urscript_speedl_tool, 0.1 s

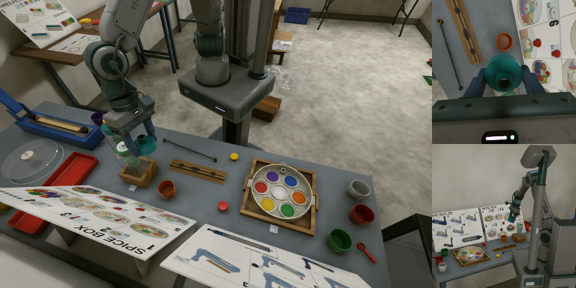R -215 415 343, 8 98 -20, -47 -14 -87, 58. Base. Camera 626, -3 77 63, 100 4 0

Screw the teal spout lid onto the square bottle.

speedl(in_tool([-0.239, 0.000, -0.079, -0.19, 0.15, -0.91]), a=5)
rq_move(142)
set_base([0.000, 0.000, 0.00])
